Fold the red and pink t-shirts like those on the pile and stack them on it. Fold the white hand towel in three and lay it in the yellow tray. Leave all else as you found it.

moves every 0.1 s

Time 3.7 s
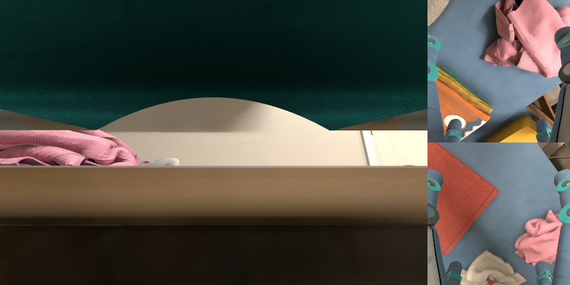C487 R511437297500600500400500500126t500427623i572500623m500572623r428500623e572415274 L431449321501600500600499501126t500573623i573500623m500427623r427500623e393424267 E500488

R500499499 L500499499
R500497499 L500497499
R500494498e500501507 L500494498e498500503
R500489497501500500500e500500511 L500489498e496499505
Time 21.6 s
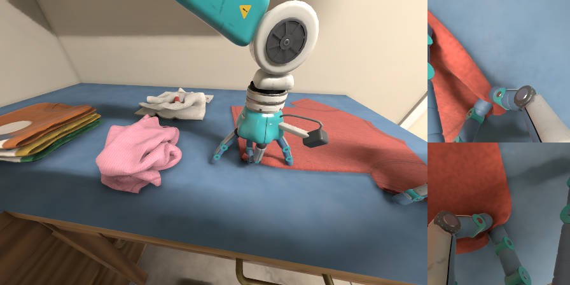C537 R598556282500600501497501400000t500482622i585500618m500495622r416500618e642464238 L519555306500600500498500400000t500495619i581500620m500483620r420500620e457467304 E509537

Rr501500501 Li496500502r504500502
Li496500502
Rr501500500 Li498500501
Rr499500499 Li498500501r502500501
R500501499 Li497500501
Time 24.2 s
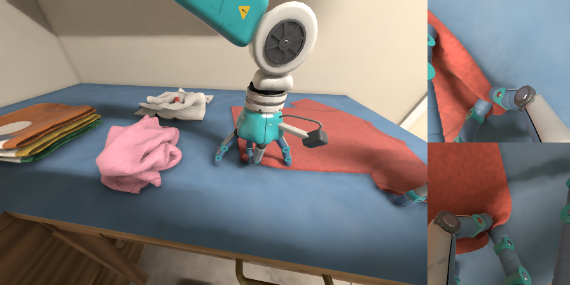C537 R598556282500600501497501400000t500482622i585500618m500495622r425500622e644477231 L519555306501600500498500400000t500495619i578500621m500483620r424500622e457466304 E509537

Re499522493
Re499523491
Re498524491
R500498498 L499498498
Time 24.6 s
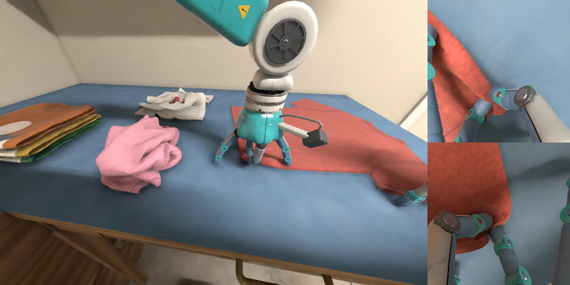C537 R598556282500600501497501400000t500482622i585500618m500495622r425500622e644486228 L519555306500600500498500400000t500495619i578500621m500483620r424500622e457467304 E509537

R500494496499500500500 L499494496
R499492494 L499493494
R499491492499500500500 L499493492
R499494489 L498495489
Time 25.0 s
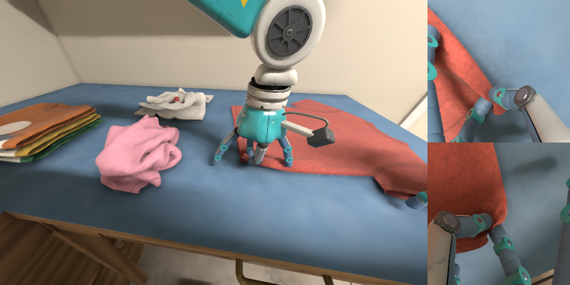C537 R597553279500600499497499400000t500482622i585500618m500495622r425500622e644485226 L519553304500600500497500400000t500496619i576500622m500483620r424500622e456465304 E509537

R498496487 L498497486
R497497483 L497497483
R497498480 L497497480
R497498478 L496498478
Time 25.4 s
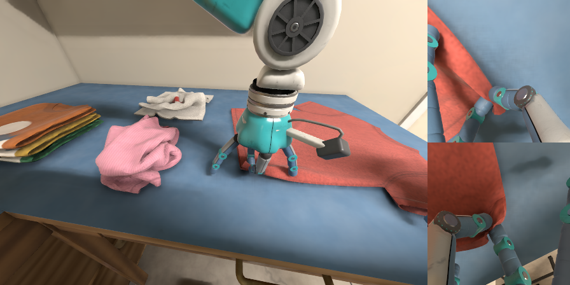C537 R596552272500600499497499400000t500482622i585500618m500495622r425500622e645482222 L518553296500600500498500400000t500496619i575500622m500483620r424500622e457463304 E509537

R496498476 L496498477
R496499476 L496498476
R497499476 L496499476
R497499478 L497499479
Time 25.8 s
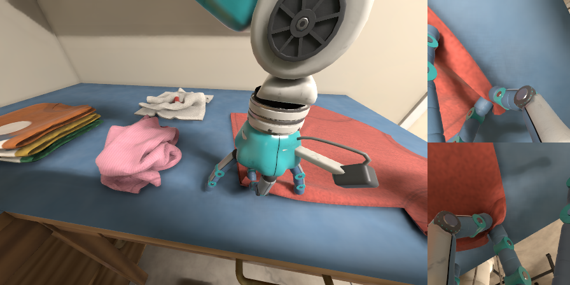C537 R595552261500600499497499400000t500482622i585500618m500495622r425500622e647477217 L516552286500600500498500400000t500496619i575500622m500483620r424500622e458461304 E509537

R497499481500499500500e501497488 L497499481
R497499484e500510484 L498499484
R498499486e499519480 L498499487
R500499491e498516485 L498498491
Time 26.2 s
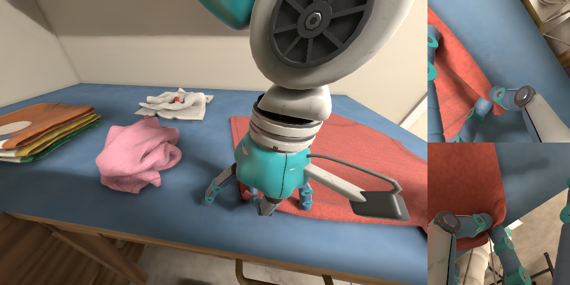C537 R594552255499600499498499400000t500482622i585500618m500495622r425500622e647480210 L515552280500600500498500400000t500496619i575500622m500483620r424500622e459460303 E509537

hold
L500499500
hold
hold
hold
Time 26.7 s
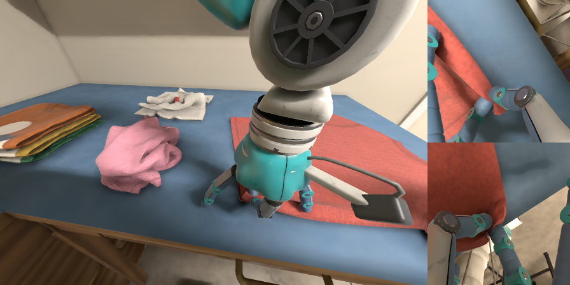C537 R594552255499600499498499400000t500482622i585500618m500495622r425500622e647482208 L515552280500600500498500400000t500496619i575500622m500483620r424500622e460460303 E509537

hold
R499493501e497519493 L500497500
R499487503e493536488 L500496500
R500484503e493531492 L500495500499500500500
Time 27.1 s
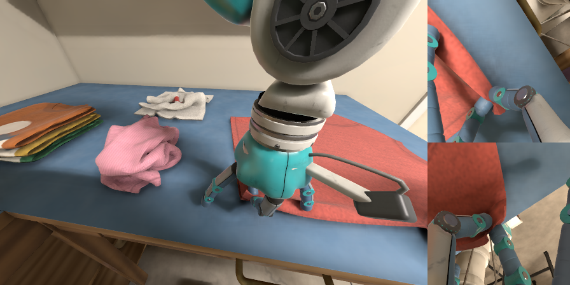C537 R594549256499600499498499400000t500482622i585500618m500495622r425500622e645489206 L515551280500600499497499400000t500496619i575500622m500483620r424500622e459460303 E509537

R501484505e496515500 L500494501
R500484506499500499500e500504507 L499494503
R500483508e501499511 L500494503499500500500
R500482510e501498513 L500494502
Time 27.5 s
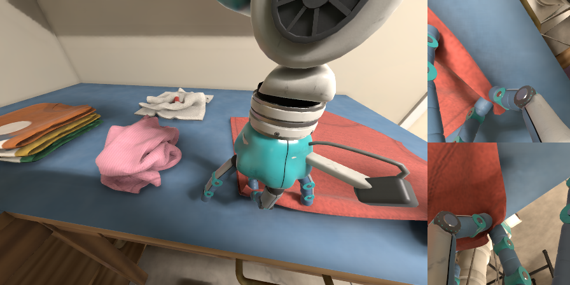C537 R594542259500600498498498400000t500482622i585500618m500495622r425500622e645492208 L515549281500600498497498400000t500496619i575500622m500483620r424500622e458459303 E509537

R500482511499501500500 L500494503499500500500
R500483513 L500494504498500500500
R500482515499500500500 L500494505
R501483517498499500500e500492521 L500494505498500500500
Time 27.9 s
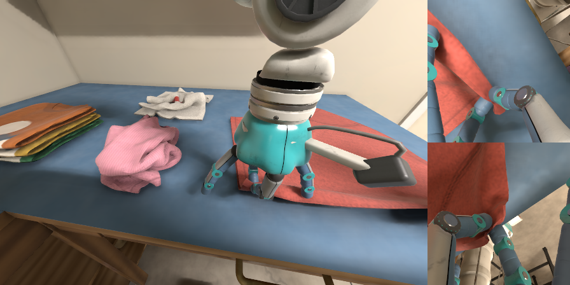C537 R594535265500600497498497400000t500482622i585500618m500495622r425500622e644491215 L515547283500600496497496400000t500496619i575500622m500483620r424500622e456458304 E509537

R501483519e501487522 L500494506498500500500
R501484522499500500500e500486523 L500494506497500500500
R500485524498501501500e498487525 L500495507497500500500
R500487527e497485526 L501495508497500500500
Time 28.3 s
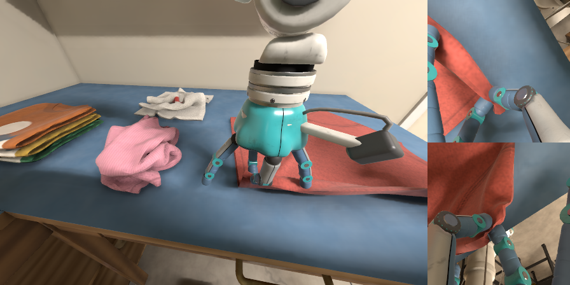C537 R594529275500600494498494400000t500482622i585500618m500495623r425500622e644486225 L515545286500600491497491400000t500496619i575500622m500483620r424500622e454459305 E509537

R501489528498500500500e496489526 L500496508497500500500
R501492529498500500500e494491527 L500496509497500501500
R501494530498500500500e492494527 L500496509497500501500
R501497531498500500500e491493527 L501497509496500500500
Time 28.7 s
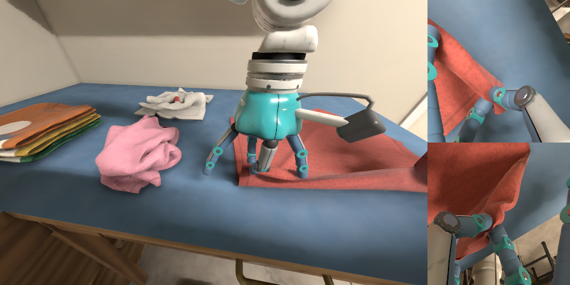C537 R595526288500600490498490401000t500482622i585500618m500495623r425500622e642482237 L516544290499599487497487401000t500496619i575500622m500483620r424500622e452460305 E509537

R501500531e491496524 L500498509496500500500
R501503530499500500500 L500500509497500500500
R501505528498500500500 L501500508497500500500
R500508526498500500500 L500501507497500500500
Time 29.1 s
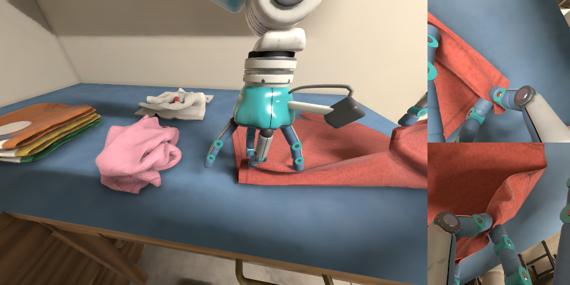C537 R595529301500599487498487401000t500482622i585500618m500495623r425500622e637482247 L516545294499598481498481402000t500496619i575500622m500483620r424500622e451463306 E509537

R500510525 L500501507497500500500
R501511523499500500500 L500501507498500500500
R501513521 L501502506498500500500
R501514518499501500500 L500503505498500500500
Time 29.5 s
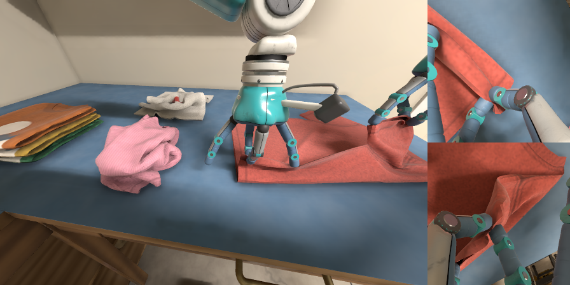C537 R595535311499599485498485401000t500482622i585500618m500495623r425500622e631486255 L516546297499597478498478403000t500496619i575500622m500483620r424500622e450465306 E509537

R500514516 L500503504498500500500
R500514513499500500500 L500503503
R500514511 L500503503499500500500
R500514510 L500503503499500500500
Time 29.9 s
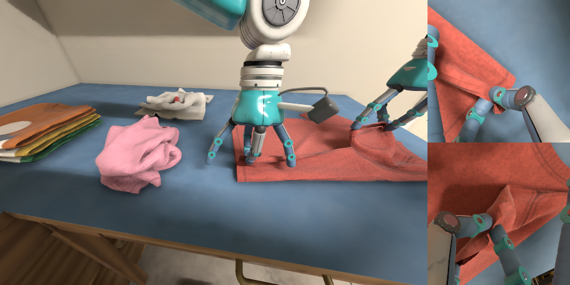C537 R596541316499599484497484401000t500482622i585500618m500495623r425500622e627489259 L516548298499597476498476403000t500496619i575500622m500483620r424500622e450468306 E509537

R500514509500500500500 L500502502499500500500
R501513507 L500502501
R500513505 L500503501499500500500
R500513504500500500500 L500503501
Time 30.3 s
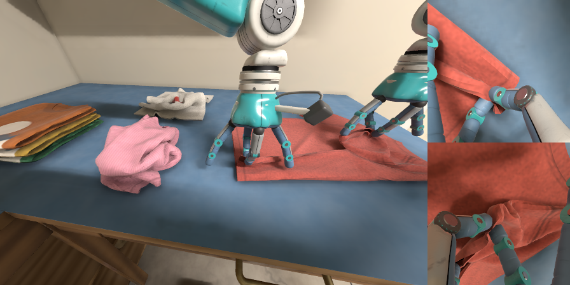C537 R595548320499599483497483401000t500482622i585500618m500495623r425500622e624491262 L516549300499597474498474403000t500496619i575500622m500483620r424500622e451470306 E509537

R500512503 L500502500
R500506501 L500501499
hold
R500499499
hold
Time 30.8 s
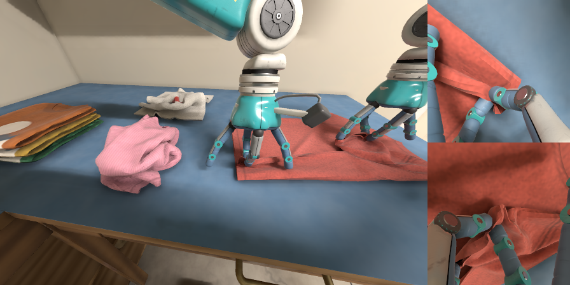C537 R596551321499599483497483401000t500482622i585500618m500495623r425500622e622493262 L516550300499597474498474403000t500496619i575500622m500483620r424500622e451470306 E509537

Rm500467467 Lm500529480
Rt500516491i503500498m500479481r494500497 Lt500492492i505500497m500521487r495500497
Rt500503498i508500494m500504496r488500494 Lt500514501i512500494m500505498r488500493
Rt500492501m500527501r484500491 Lt500527504i515500491m500492503r481500487
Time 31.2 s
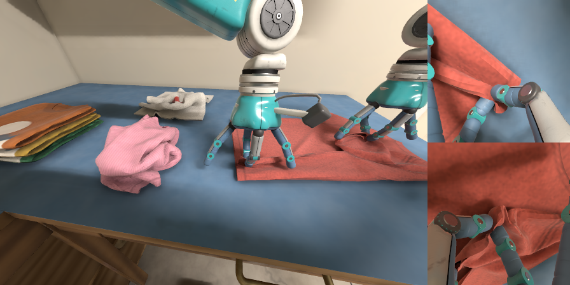C537 R596551321499599483497483401001t500483621i589500615m500498622r417500618e622493262 L516550300499597474498474403003t500502619i583500618m500486619r418500618e451470306 E509537

Rt500490502m500532500r487500491 Lt500526504i513500491m500487504r486500491
Rt500489503i504500497m500531501r491500493 Lt500522503r489500492
Rt500495501i503500497m500516500 Lt500510501i505500496m500493502r495500496
Rt500499501i503500497m500506501r494500494 Lt500504500i505500496m500498500
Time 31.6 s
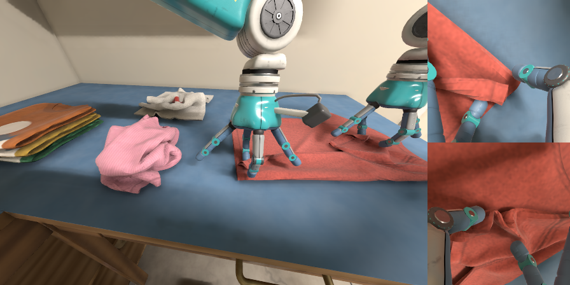C537 R596551321499599483497483401042t500472623i593500611m500527622r409500613e622493262 L516550300499597474498474403041t500527623i590500614m500473624r405500609e451470306 E509537

Rt500501500i503500497m500500501 Lr499500499
Rt500501500 Lt500499500
Rr497500497 Li503500497
R500498501r497500497 L500499501i503500497
R500498502 L500499502
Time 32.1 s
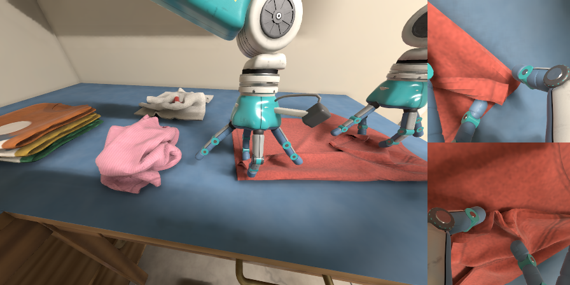C537 R596551321499599483497483401040t500473623i596500609m500527623r407500612e622493263 L516550300499597474498474403040t500527623i592500613m500473623r404500608e451470306 E509537

R499499503 L500498503
R499499503 L500498503
R500498503 L500499503
R501498504 L500499503
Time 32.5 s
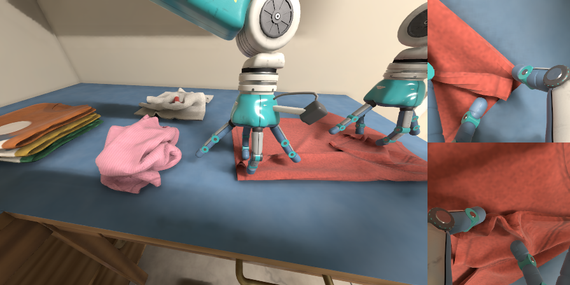C537 R596551323499599483497483401040t500473623i596500609m500527623r407500612e621493264 L516550302499597474498474403040t500527623i591500613m500473623r404500608e451471306 E509537

R500498504 L500498504
R500498505 L500497505
R500497506 L500497506
R500496507 L500496507
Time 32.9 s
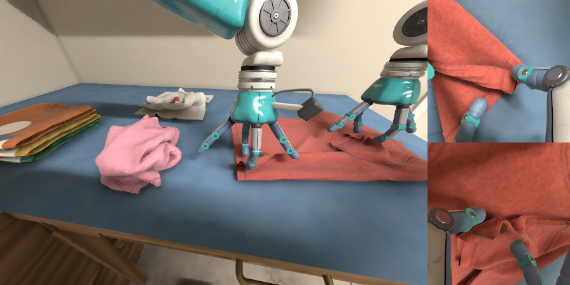C537 R596550325499599483497483401040t500473623i596500609m500527623r407500612e619492266 L516550304500597474498474403040t500527623i591500613m500473623r404500608e451471306 E509537

R500493508 L500494508
R500490508 L500491508
R500484507500500500500 L500484508
R500478506 L500477507
